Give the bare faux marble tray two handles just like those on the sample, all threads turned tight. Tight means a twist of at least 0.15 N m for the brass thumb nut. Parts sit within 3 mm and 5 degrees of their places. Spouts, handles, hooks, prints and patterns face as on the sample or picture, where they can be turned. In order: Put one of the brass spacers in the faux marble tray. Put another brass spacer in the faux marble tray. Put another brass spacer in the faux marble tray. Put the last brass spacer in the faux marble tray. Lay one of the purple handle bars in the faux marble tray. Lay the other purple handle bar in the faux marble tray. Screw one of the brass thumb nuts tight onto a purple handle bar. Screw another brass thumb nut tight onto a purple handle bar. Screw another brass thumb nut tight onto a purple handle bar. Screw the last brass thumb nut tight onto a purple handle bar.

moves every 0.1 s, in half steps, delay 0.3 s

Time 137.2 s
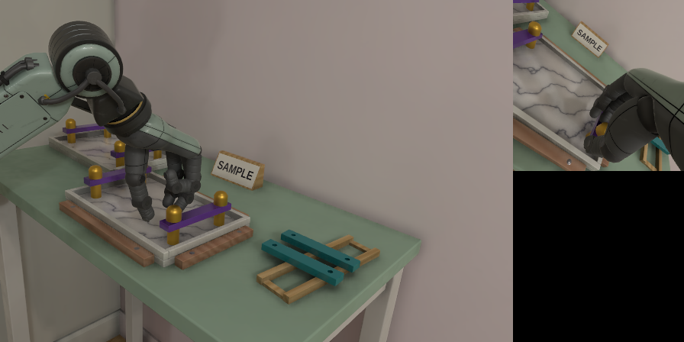C520 R470573403502600502562497579032t520532649i531581650m508585651r487548580e382559354

R442498555
R434498521
R457498478t504505499
R513500447
R560502439t500500499
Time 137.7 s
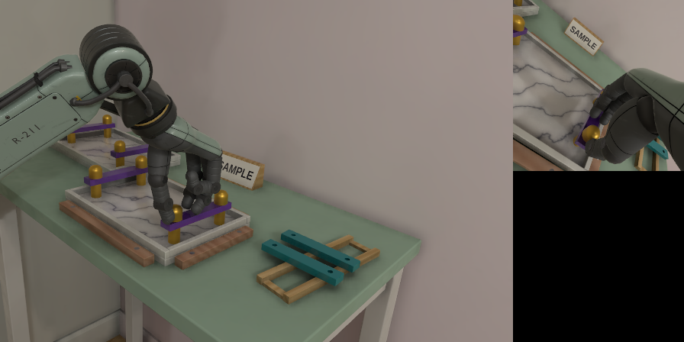C520 R473574408501600502562498578034t516527649i531581650m508580650r487548580e386558356

R565502477t499499500
R539502524
R487500553
R443498553
R435498519t504503500
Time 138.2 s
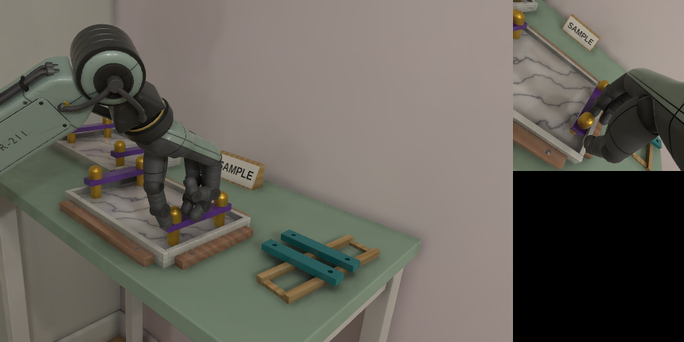C520 R477574400501600502562497578030t520532648i531582650m508581650r487548580e388558354

R457500478t505505500
R513500447t501502500
R559500441
R564502479
R542502523497502501500
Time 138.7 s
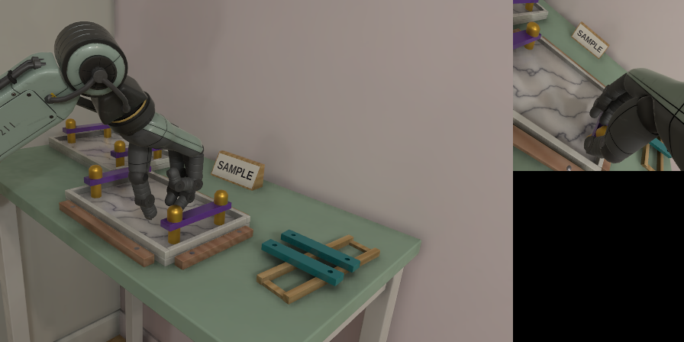C520 R468574406502600502562497578031t519531649i531581650m508582650r487548580e381559354

R488500552
R443498553
R434498521
R449498486t513505500
R504500467
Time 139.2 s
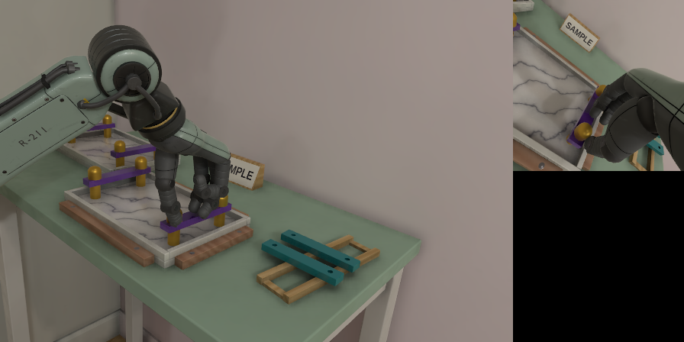C520 R477574405501600501562499578031t515530649i531581650m508580650r487548580e389558356

R547502469t501500500
R542502480
R517500492t499499500
Rt499500500
hold
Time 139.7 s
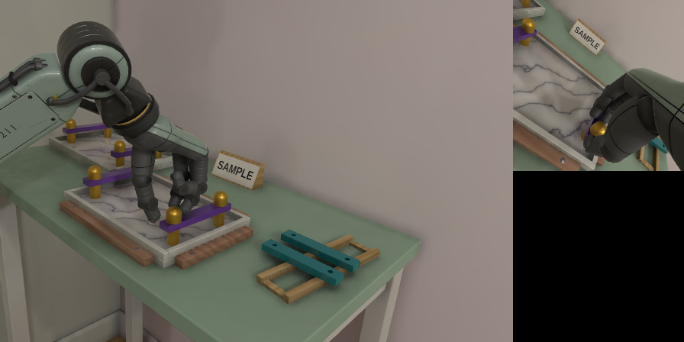C520 R472574403501600501562498578030t521532648i531581650m508581650r487548580e385559354

hold
hold
hold
R500500500
hold
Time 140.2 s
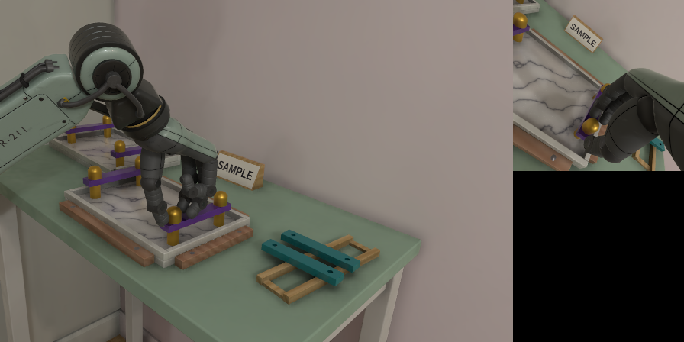C520 R474574402501600501562498578030t520532649i531581650m508580650r487548580e386558354

hold
R502500501
hold
R497500503501500498500t500503500i500497500m500496500
R490502508503500497500t500505500i500496500m500495500
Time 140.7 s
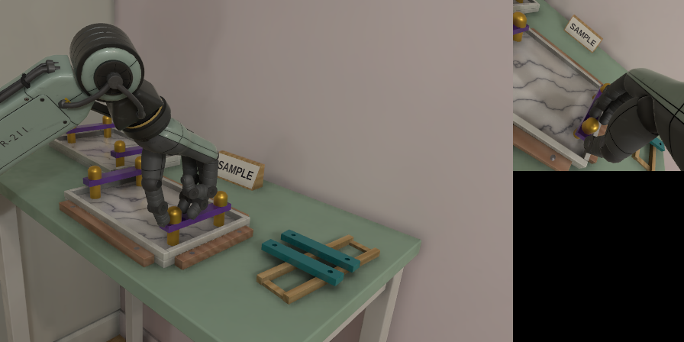C520 R474574402501600501562498578030t520532649i531581650m508580650r487548580e386558355

R490502508i500496500m500495500
Rt500504500i500495500m500495500
Rt500504500i500495500m500495500
Rt500499500i500495500m500495500
Ri500495500m500500499
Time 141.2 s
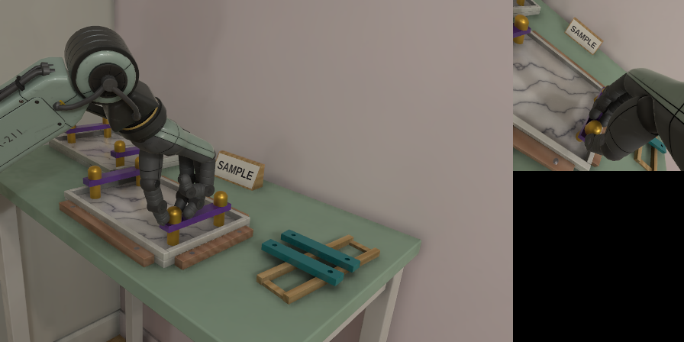C520 R473574403502600503562496578022t520536649i531577650m508576650r487548580e384559354

R500502500t501515496i499494498m500493497r500500499
Rt503531489i498488495m499487493r500500496
R500502500t504537485i497485493m499484492
R500502500500508500500t503529489i498488495m499487494r500500496
R501500503501524498500t504530488i497486495m500486494r500500497
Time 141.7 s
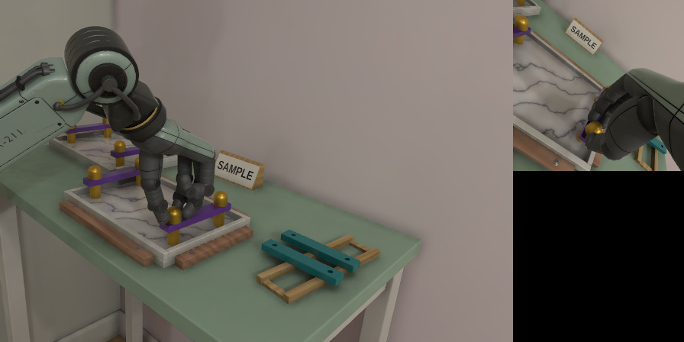C520 R473574404502600503562496578016t519537649i531572650m508572650r487548579e384559354

R501500503501536498500t505533486i497484494m500484493r500500497
R502500501500540500500t506537484i496483494m500482492r500500497
R500500500500540500500t508539483i496482493m499480491r500501497
R500500500500540500500m499480490r500501497
R501502498500530500500t511539483r500501497
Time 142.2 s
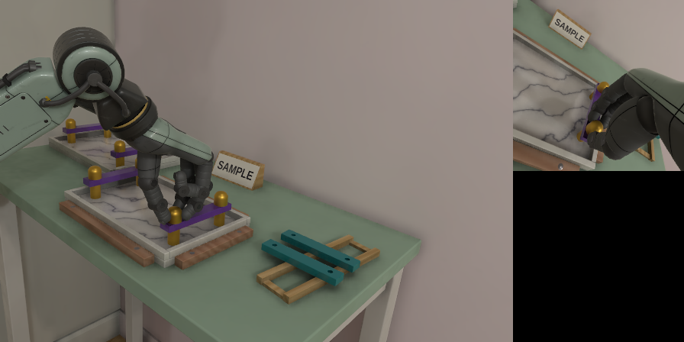C520 R473574404503600503576496565014t516539648i531571649m508572650r487548573e381559354

R501500498500514500500
Rt513539482i497484493m497479489r500501498
hold
hold
Rt514539483m500479490r500502499
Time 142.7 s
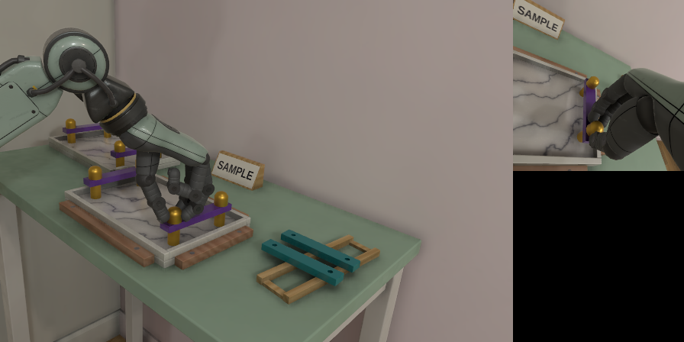C520 R473574404504600502590496544014t514539648i531570649m510573650r487550569e378559354

hold
R503500499500512500500
R500500500500530500500
R500500500500538500500t515539482i496483493
R500500500500540500500
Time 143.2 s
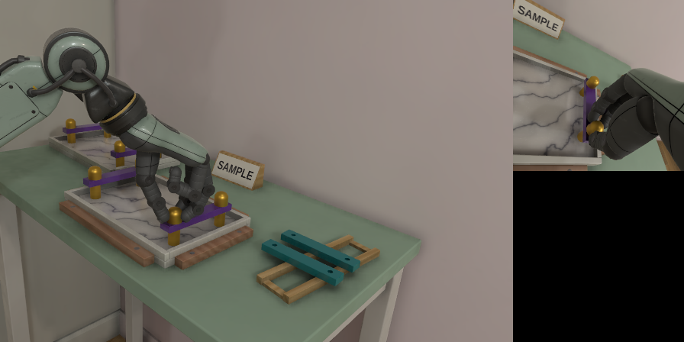C520 R473574404504600502590496543013t515539648i531570649m508573650r487552567e378559354

R500500500500540500500
R501502498500540500500
R501500498500528500500
Rt517539482m499478489
hold
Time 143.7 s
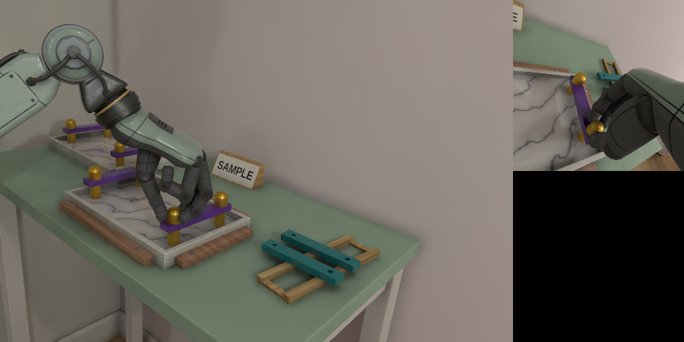C520 R473574404504600501599496509013t515539648i531570649m508573650r487552567e377559355

hold
R500500500500502500500
Rt517540482m495477488
R500502500500506500500
R500502500500522500500
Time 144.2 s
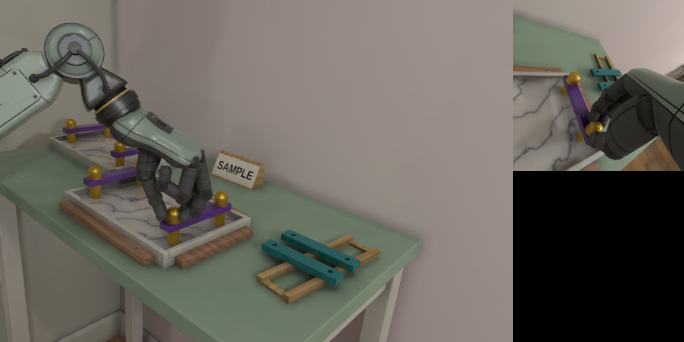C520 R473574404504600500600496501014t516539648i531570649m512573650r487552567e378559356

R498502499500536500500t518540481
R498502499500540500500
R498502499499536502500
R498500499499522502500t520540481
Rt521540481m495475487
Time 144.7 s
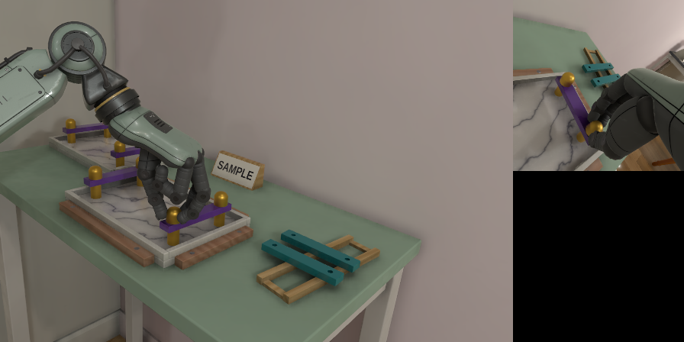C520 R473574404505600500599495484014t515539648i531570649m511573650r487552567e380559357

hold
hold
Rt521541480m493474486
hold
Rt513523492i497490496m497485493
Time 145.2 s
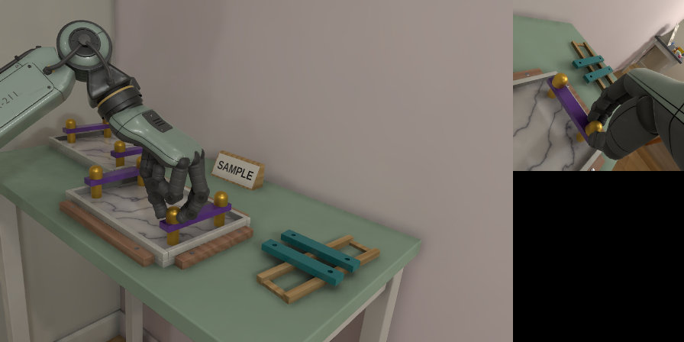C520 R473574404504600499596496472014t516539648i532570649m514574650r487552567e382559360

Rt501501500i500499500m507501501
Rt500498500i500499500m508506502
Ri499499499m505505501
Rt499499500i499499499
Rm502504500
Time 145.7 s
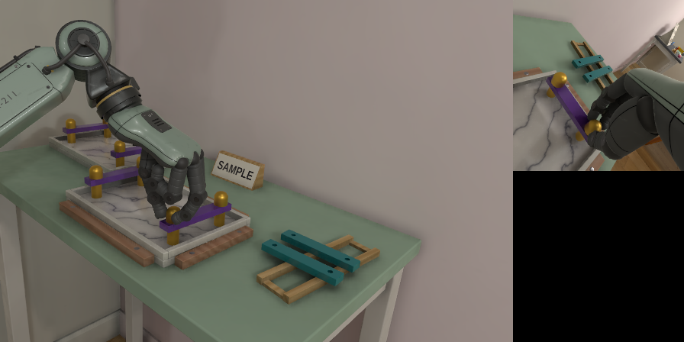C520 R473574403504600499596496472015t517538648i533573650m510571649r487552567e382559360

Rt500496500i500503500m502505500
Rt502493500i499508500m500509500r500498505
Rt503490500i500514500m498510500r500496508
Rt503490500i499513500m497509500r500497509
Rt502494500i499508500m496505500r500499507
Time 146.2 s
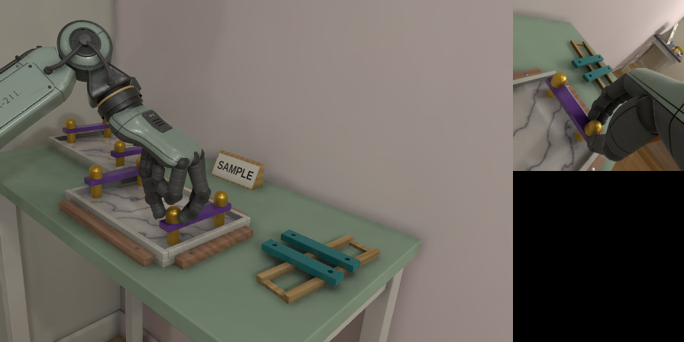C520 R473574404504600499596496471023t516535648i532575649m514578650r487552567e382559360

Ri499502500m497503500r500500505
hold
Rm499500500
hold
R500498500
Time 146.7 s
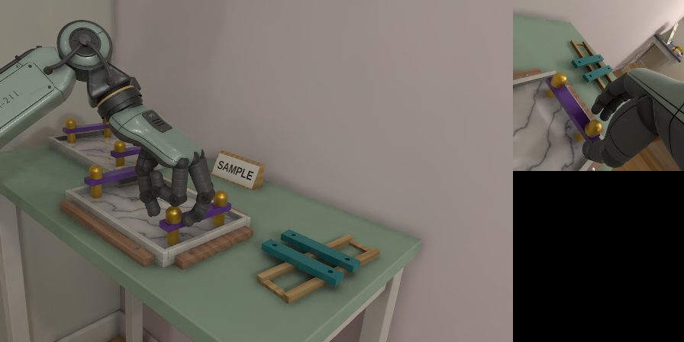C520 R473574404504600499596496471045t519524648i531589649m509588650r487549579e382559360

hold
R500498500
R500492500
R502480501
R505464502
R513446506
R519436511
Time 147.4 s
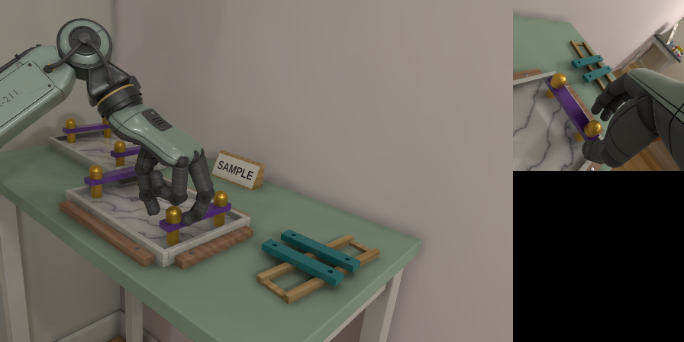C520 R473573404504600499596496471045t519524648i531588649m509588650r487548579e382558361

R525436513
R526444512
R520460509
R511478505
R504490502
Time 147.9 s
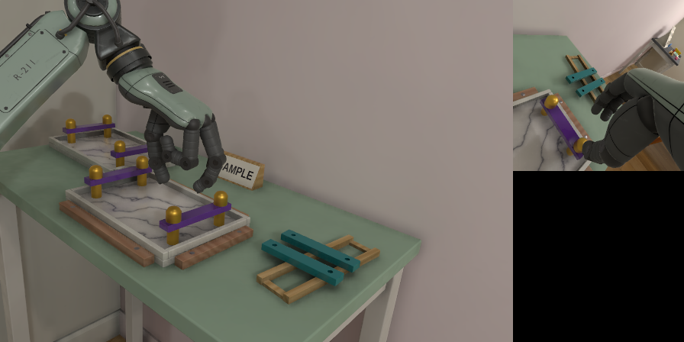C520 R477559406504600499596496471045t519524648i531588649m509588650r487548579e392556368

hold
hold
hold
hold
R497500501
hold
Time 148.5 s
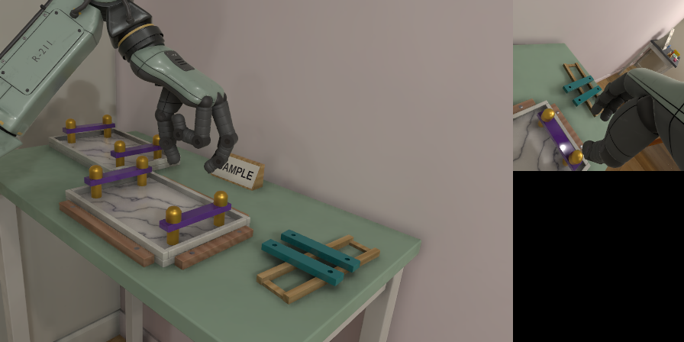C520 R480553407504600499596496471045t519524648i531588649m509588650r487548579e397554372

hold
hold
hold
hold
hold
hold
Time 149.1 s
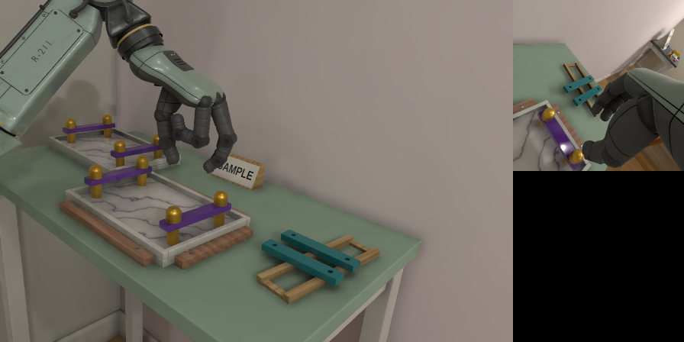C520 R479553407504600499596496471045t519524648i531588649m509588650r487548579e397554372

hold
hold
hold
hold
hold
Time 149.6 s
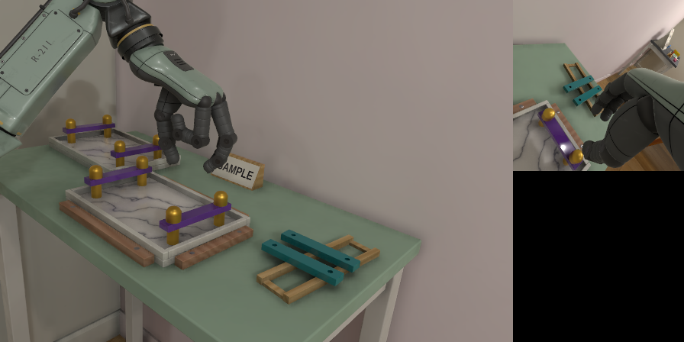C520 R479553407504600499596496471045t519524648i531588649m509588650r487548579e397554372

done
